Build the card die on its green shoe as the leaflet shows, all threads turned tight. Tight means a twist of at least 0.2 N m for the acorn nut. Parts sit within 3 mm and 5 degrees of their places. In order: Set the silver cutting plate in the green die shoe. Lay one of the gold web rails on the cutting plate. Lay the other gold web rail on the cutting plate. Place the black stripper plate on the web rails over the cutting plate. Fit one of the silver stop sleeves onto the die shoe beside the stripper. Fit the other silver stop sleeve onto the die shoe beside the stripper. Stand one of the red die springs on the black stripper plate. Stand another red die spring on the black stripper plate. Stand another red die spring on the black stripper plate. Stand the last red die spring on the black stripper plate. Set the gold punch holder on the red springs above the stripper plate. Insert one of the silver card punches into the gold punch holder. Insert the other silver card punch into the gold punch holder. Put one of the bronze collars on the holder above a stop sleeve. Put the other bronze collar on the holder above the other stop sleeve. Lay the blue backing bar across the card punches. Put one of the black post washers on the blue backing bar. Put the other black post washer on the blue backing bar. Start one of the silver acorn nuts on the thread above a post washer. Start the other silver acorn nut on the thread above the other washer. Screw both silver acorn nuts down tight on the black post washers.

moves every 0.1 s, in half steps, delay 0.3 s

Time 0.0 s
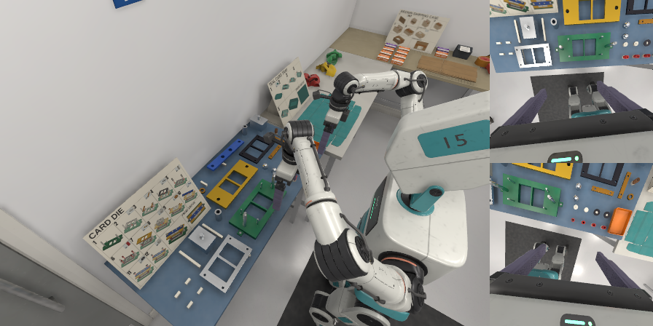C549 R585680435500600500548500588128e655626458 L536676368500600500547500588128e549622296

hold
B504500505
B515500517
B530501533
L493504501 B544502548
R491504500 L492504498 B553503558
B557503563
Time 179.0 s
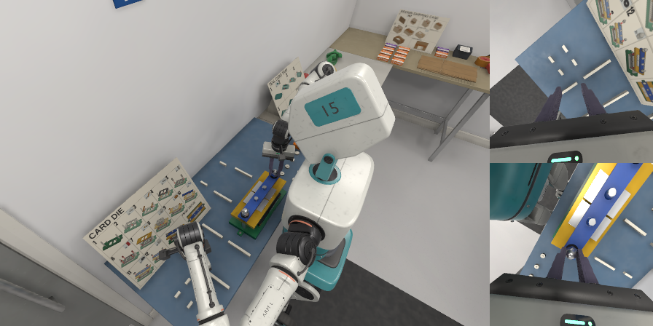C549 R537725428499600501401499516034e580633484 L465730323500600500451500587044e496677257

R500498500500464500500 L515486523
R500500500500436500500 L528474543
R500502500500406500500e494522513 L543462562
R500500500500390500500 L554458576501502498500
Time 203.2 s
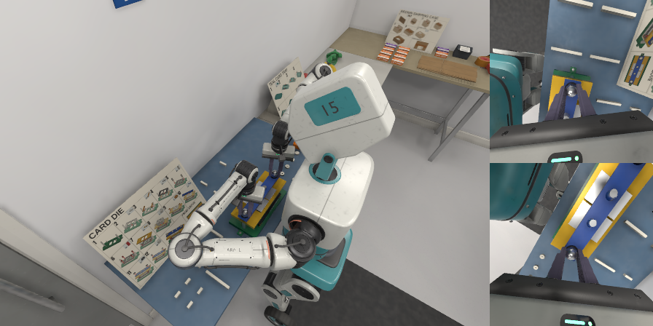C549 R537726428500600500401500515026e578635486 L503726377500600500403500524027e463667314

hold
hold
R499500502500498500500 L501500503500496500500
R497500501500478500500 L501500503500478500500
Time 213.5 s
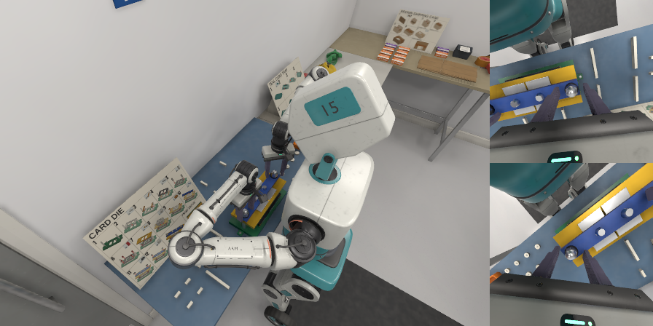C549 R537726428500600500402500481059e577640489 L504727377500600500437500422060e464663313

R523442540 L477440460
R535462564 L463460435
R544484582 L453484419
R545494585e598548528 L451496418e534522394
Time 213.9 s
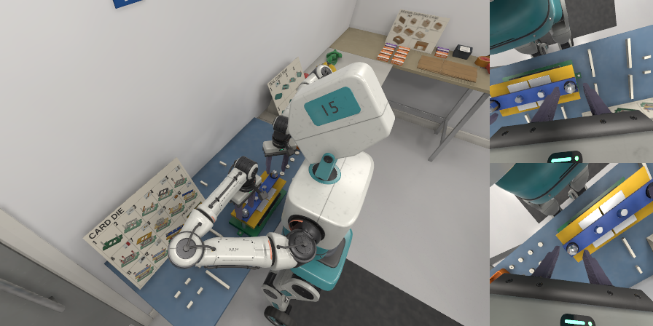C549 R538719430500600500402500481059e582638489 L503719375501600500437500422060e465660311

R541498576e585546518 L456496427
R531498555e558534509 L468498446499500502500
R520500537 L479500465
R509500518 L490500484
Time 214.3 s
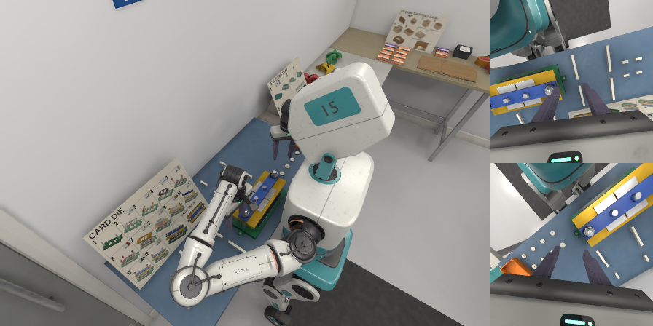C549 R546713446499600499402499481059e603647496 L493713359501600500437501422060e470663289

R502500505503500499500
hold
hold
hold
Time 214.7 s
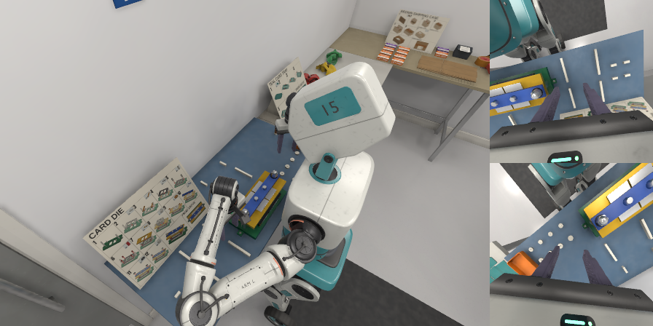C549 R551713454500600499402500481059e613653498 L488713351500600501437500422060e475665279

hold
hold
hold
hold
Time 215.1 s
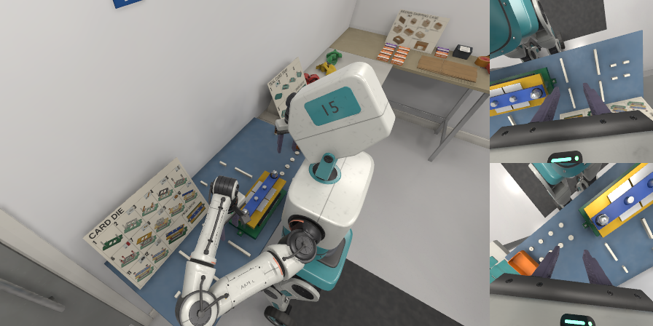C549 R551713454500600500402500481059e612652498 L488713351500600500437500422060e475665280

hold
hold
hold
hold
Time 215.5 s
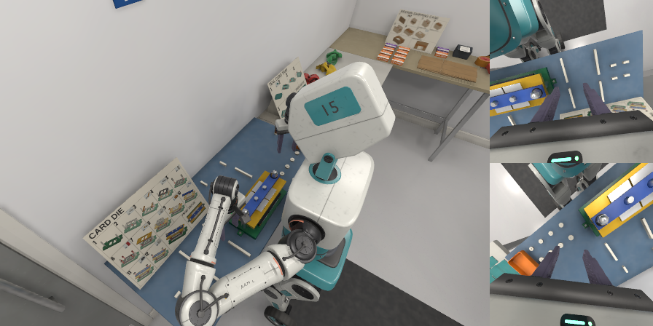C549 R551713454500600500402500481059e612652498 L488713351500600500437500422060e475665280

hold
hold
hold
hold
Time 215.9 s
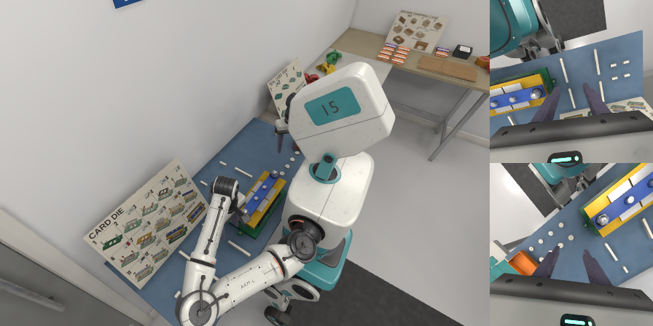C549 R551713454500600500402500481059e612652498 L488713351500600500437500422060e475665280

done
